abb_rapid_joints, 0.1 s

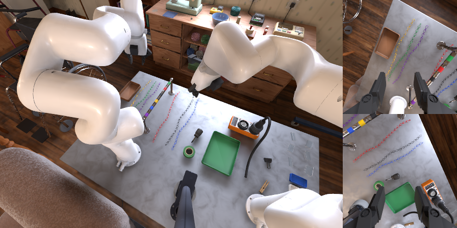R joints 45 -8 11 113 -4 63 3, 341 73 328, 19 13 -97, 81 -58 8, 53. L joints -44 -25 28 129 4 65 4, 442 434 292, 8 17 -98, 38 -92 -13, 50. Camera -95 26 795, 50 20 -84, 38 -93 0
T_ROB_R: MoveAbsJ [45.3,-7.8,11.1,112.7,-3.9,62.6,3.1], vmax, fine, tool0;
T_ROB_R: g_MoveTo 52.6;
T_ROB_L: MoveAbsJ [-43.7,-24.5,28.1,129.4,3.7,65.5,3.6], vmax, fine, tool0;
T_ROB_L: g_MoveTo 49.9;

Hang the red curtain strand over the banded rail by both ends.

T_ROB_R: MoveAbsJ [46.8,-8.0,16.5,120.9,-10.6,50.8,18.3], vmax, fine, tool0;
T_ROB_R: g_MoveTo 33.7;
T_ROB_L: MoveAbsJ [-43.2,-24.9,37.7,132.1,-0.8,60.3,17.0], vmax, fine, tool0;
T_ROB_L: g_MoveTo 34.0;
